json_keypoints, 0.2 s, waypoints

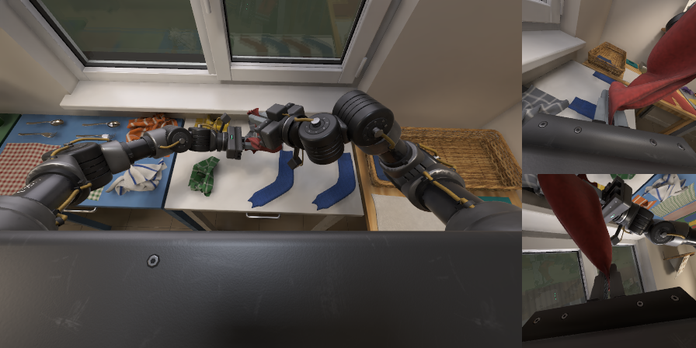R 477 14 1180, 65 61 -46, -69 73 0, 5. L 521 -3 989, 6 -97 -24, -98 -10 18, 4. Base. Head 0 64. Camera 112 0 1605, 43 0 -90, 0 -100 0
{"right": {"points": [400.0, -59.7, 1235.3, 486.2, 4.4, 1180.3, 468.8, 22.8, 1180.3]}, "left": {"points": [514.3, 113.7, 1017.5, 509.3, -3.9, 991.2, 533.2, -1.4, 986.9]}, "base": [0.0, 0.0, 0.000], "head": [0.001, 1.121]}

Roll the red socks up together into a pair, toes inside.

{"right": {"points": [381.6, -53.3, 1209.1, 469.5, 12.2, 1158.6, 452.5, 30.3, 1158.7]}, "left": {"points": [529.9, 114.5, 1014.4, 525.1, -4.9, 998.2, 546.7, -1.9, 987.6]}, "base": [0.0, 0.0, 0.001]}
